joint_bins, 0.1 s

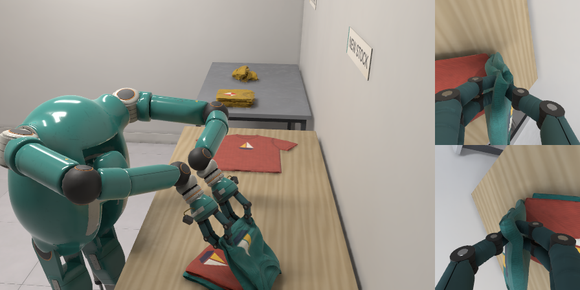R joints 93 37 -86 97 -135 73 93, 590 -35 169, 70 -1 -72, -72 3 -70, 3, tips 0 -3 144, 12 16 147, -12 19 146. L joints 85 45 -77 103 -140 75 82, 592 87 172, 71 0 -70, 70 -5 71, 5, tips 0 2 144, 12 -20 146, -12 -20 146. Torso joints 487. Base. Camera 1129 -1042 945, -46 80 -39, 87 50 1

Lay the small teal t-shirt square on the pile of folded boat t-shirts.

126 128 127 132 124 130 133 1 128 128 128 128 128 128 128 128 128 126 128 127 132 124 130 132 0 128 128 128 128 128 128 128 128 128 128 128 128 128
